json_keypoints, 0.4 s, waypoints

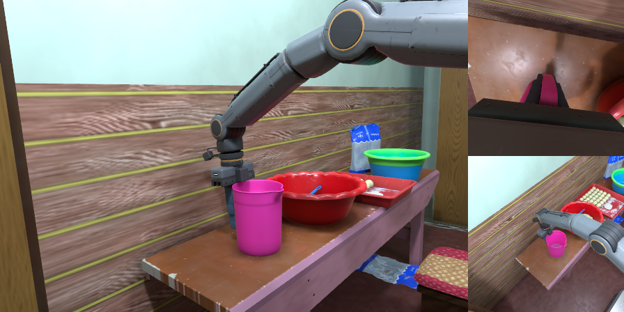R 885 -69 52, -8 0 -100, 1 -100 0, 22. Camera 267 566 387, 69 -70 -16, -72 -69 -4
{"arm": {"points": [894.7, -68.9, 172.1, 884.5, -48.5, 52.4, 884.8, -90.0, 52.5]}}

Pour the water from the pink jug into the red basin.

{"arm": {"points": [902.6, -77.6, 242.6, 891.2, -67.8, 123.1, 892.5, -87.9, 123.1]}}
